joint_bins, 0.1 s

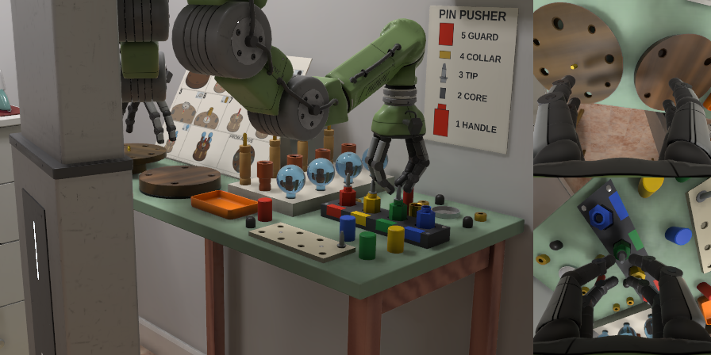R joints -16 -13 53 71 124 143 -23, 460 -86 87, 0 0 -100, -95 30 0, 17, tips 18 -16 146, 18 17 147, -18 13 146, -18 -14 146. L joints 69 -35 67 81 60 -148 102, 196 494 109, 0 0 -100, 34 -94 0, 126, tips 18 74 147, 18 -74 147, -18 -74 147, -18 74 147. Torso joints 750. Base. Camera -422 -1125 448, 49 84 -25, 86 -50 0

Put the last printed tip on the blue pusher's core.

128 119 136 131 124 133 119 36 128 128 128 128 128 128 128 128 128 128 128 128 128 128 128 128 128 128 128 255 128 128 128 128 128 128 128 128 128 128 128 128 128 128 128 128
